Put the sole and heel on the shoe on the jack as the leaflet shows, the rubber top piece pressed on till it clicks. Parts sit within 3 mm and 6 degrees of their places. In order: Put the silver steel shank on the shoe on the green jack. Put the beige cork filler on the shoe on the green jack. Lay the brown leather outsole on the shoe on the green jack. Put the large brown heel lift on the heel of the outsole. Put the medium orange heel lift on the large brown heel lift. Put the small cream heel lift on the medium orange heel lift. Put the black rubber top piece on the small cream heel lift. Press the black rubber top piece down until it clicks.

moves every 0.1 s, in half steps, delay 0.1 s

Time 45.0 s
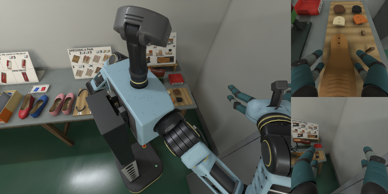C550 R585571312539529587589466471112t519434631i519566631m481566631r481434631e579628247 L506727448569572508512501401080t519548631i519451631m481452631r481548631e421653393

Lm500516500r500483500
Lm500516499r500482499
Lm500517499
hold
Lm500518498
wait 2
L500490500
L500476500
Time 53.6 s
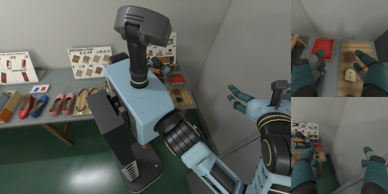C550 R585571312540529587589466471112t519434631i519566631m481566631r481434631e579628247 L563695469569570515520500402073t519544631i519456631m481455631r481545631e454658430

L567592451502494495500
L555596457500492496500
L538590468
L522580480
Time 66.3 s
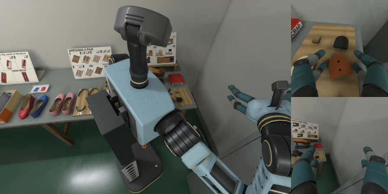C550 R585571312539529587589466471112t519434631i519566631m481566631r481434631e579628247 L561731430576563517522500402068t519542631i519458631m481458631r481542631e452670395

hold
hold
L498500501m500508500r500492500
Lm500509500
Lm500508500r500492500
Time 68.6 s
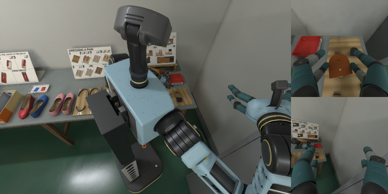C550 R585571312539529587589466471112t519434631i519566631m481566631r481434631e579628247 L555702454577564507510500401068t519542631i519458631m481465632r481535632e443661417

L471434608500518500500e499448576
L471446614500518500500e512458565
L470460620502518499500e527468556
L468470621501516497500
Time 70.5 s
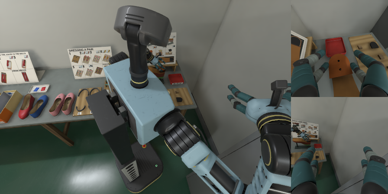C550 R585571312539529587589466471112t519434631i519566631m481566631r481434631e579628247 L543694498577563494492500400068t519542631i519458631m481465632r481535632e455648441

L498498496
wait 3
L499500498
L501502497
L501504497497500499500
L499506498
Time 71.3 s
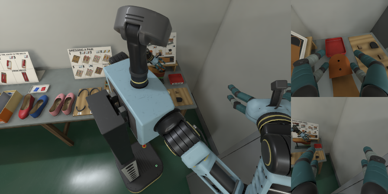C550 R585571312539529587589466471112t519434631i519566631m481566631r481434631e579628247 L544694497577563494492500400068t519542631i519458631m481465632r481535632e455648441

L497506499
L497506499
L499506498
L499508498
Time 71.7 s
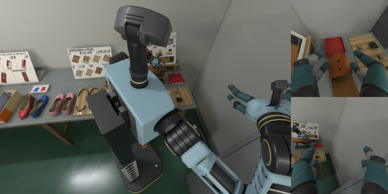C550 R585571312539529587589466471112t519434631i519566631m481566631r481434631e579628247 L544695497577563493492499400068t519542631i519458631m481465632r481535632e455649441

L499510498
L499512498
L499512498
L499508498
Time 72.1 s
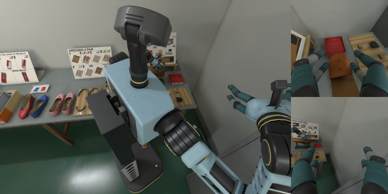C550 R585571312539529587589466471112t519434631i519566631m481566631r481434631e579628247 L544697497577563493492499400068t519542631i519458631m481465632r481535632e456649440

L497504499
hold
hold
L499500498
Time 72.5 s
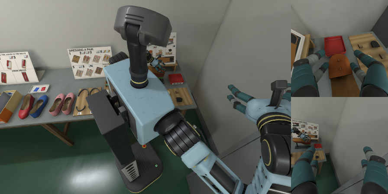C550 R585571312539529587589466471112t519434631i519566631m481566631r481434631e579628247 L544699497577563493492499400068t519542631i519458631m481465632r481535632e457650440

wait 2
Lm500504500r500497500
Lm500501500r500501500
Lt500502500i500498500m500498500r500502500
Lt500505500i500495500m500496500r500504500
Lt500502500i500498500m500496500
Lr500503500
Lm500493500r500506500
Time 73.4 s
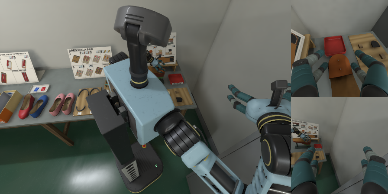C550 R585571312539529587589466471112t519434631i519566631m481566631r481434631e579628247 L544699497577563493492499400074t519545631i519455631m481461632r481539632e457650440

Lm500494499r500505499
hold
hold
L498480496t500496500i500504500m500504500r500496500
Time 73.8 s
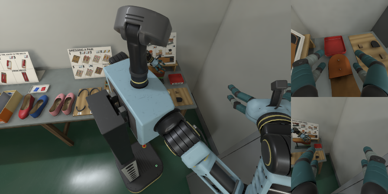C550 R585571312539529587589466471112t519434631i519566631m481566631r481434631e579628247 L544699497577563493492499400073t519544631i519455631m481456631r481544631e457650440

L499462494m500504500r500496500
L505452469i500505500m500505500r500495500
L512456438502498499500t500488499i500519498m500519498r500481498e452500484
L521472403502496499500t500496500i500506500m500506500r500494500e443508470
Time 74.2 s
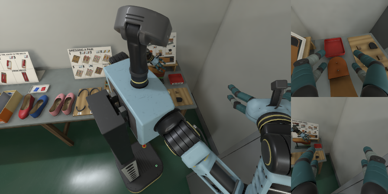C550 R585571312539529587589466471112t519434631i519566631m481566631r481434631e579628247 L544693495577563494492499400064t519540631i519460631m481460631r481539631e454648440

L528488379500494500500t500502500i500497500m500497500r500504500e444514463
L530510370500492500500e456518459
L530532371499492498500
L526560385499494498500
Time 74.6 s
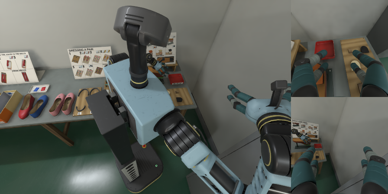C550 R585571312539529587589466471112t519434631i519566631m481566631r481434631e579628247 L549692475577564498497500400061t519539631i519462631m481462631r481538631e444650435

L522582400499494498500r500501500
L518596418501494497500
L512602434502494499500
L507596452500494500500
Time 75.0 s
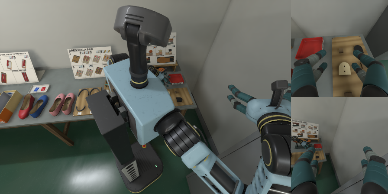C550 R585571312539529587589466471112t519434631i519566631m481566631r481434631e579628247 L554707458578563501501500400063t519540631i519460631m481460631r481540631e443656426

L503584470e522528467
L501564484
L497546495
L497526499
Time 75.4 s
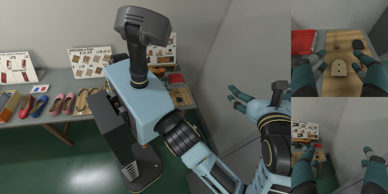C550 R585571312539529587589466471112t519434631i519566631m481566631r481434631e579628247 L555721453578563503503500400063t519540631i519460631m481460631r481540631e446661420

hold
L497502499
hold
hold
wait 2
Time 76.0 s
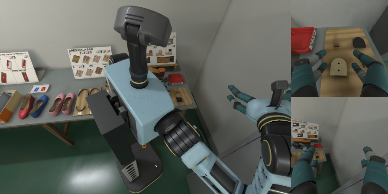C550 R585571312539529587589466471112t519434631i519566631m481566631r481434631e579628247 L555723453577563503503500400063t519540631i519460631m481460631r481540631e447662420

hold
L499512503
L501526502
L501538502
L501542502
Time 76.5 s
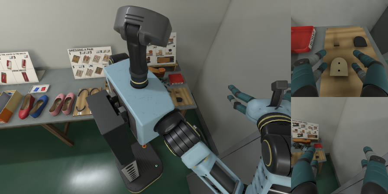C550 R585571312539529587589466471112t519434631i519566631m481566631r481434631e579628247 L555726454577563503503500400063t519540631i519460631m481460631r481540631e449662420

L499534503
L498524501
L497512499
hold
